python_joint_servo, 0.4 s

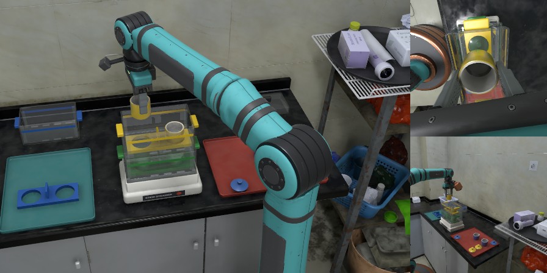R joints -49 -2 92 0 90 108, 436 437 1050, 0 0 -100, 86 51 0, 55. Base. Camera -653 77 1893, 75 12 -65, 18 -98 2
arm.servo_j([-0.861, -0.034, 1.613, 0.001, 1.564, 1.892])
arm.gripper.move(0.055)
base.move(0.000, 0.000, 0.000)

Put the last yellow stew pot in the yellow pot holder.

arm.servo_j([-0.868, -0.035, 1.630, 0.001, 1.541, 1.899])
arm.gripper.move(0.045)
